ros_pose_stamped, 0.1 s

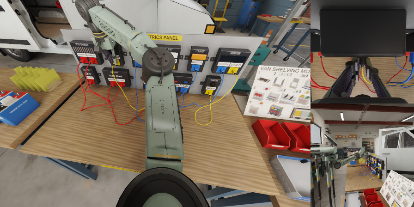R 812 336 239, 26 0 -96, -1 -100 0, 13. Base. Head 8 46. Camera 236 12 535, 69 10 -72, 15 -99 0
pose: {position: {x: 0.8119, y: 0.3357, z: 0.2390}, orientation: {x: 0.991, y: -0.003, z: 0.132, w: 0.002}}
gripper: {position: 0.0130}
base: {forward: 0.0000, left: 0.0000, turn_left: 0.000}
head: {pan: 0.146, tilt: 0.802}

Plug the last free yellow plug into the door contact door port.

pose: {position: {x: 0.8130, y: 0.3358, z: 0.2390}, orientation: {x: 0.991, y: -0.003, z: 0.132, w: 0.002}}
gripper: {position: 0.0362}
base: {forward: -0.0002, left: 0.0000, turn_left: 0.000}
